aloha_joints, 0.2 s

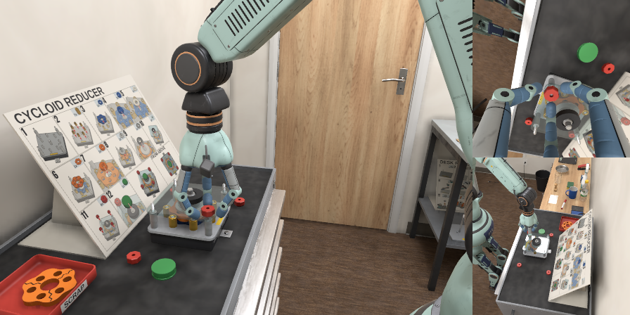R joints 16 13 111 2 51 -7, 411 -117 1051, -1 0 -100, 98 -18 -1, 34, tips 0 -25 146, 22 13 146, -22 12 146. Torso joints 304. Base. Camera 222 431 1380, 22 -90 -37, -97 -24 0
[0.279, 0.224, 1.946, 0.037, 0.882, -0.124, 0.24, 0.000, -0.025, 0.146, 0.022, 0.013, 0.146, -0.022, 0.012, 0.146, 0.304, 0.000, 0.000, 0.000]

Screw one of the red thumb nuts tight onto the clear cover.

[0.278, 0.224, 1.945, 0.033, 0.882, -0.599, 0.24, 0.000, -0.024, 0.146, 0.022, 0.012, 0.147, -0.022, 0.012, 0.146, 0.304, 0.000, 0.000, 0.000]
